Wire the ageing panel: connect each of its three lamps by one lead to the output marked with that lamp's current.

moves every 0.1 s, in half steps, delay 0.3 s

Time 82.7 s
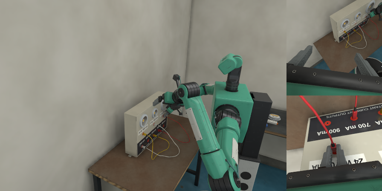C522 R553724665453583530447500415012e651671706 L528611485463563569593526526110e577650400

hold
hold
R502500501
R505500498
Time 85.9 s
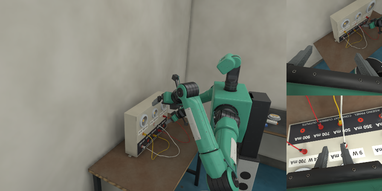C522 R553715624440571538447500415032e620694687 L527612486463563569593525526110e577651400

hold
hold
hold
hold
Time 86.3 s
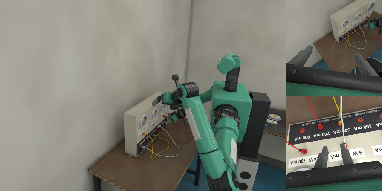C522 R553715624440571538447500415032e620694687 L527612486464563569593525526110e577651400

hold
hold
hold
hold
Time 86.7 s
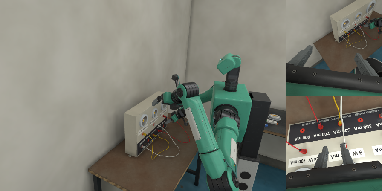C522 R553715624440571538447500415032e620694687 L527612486464563569593525526110e577651400

done
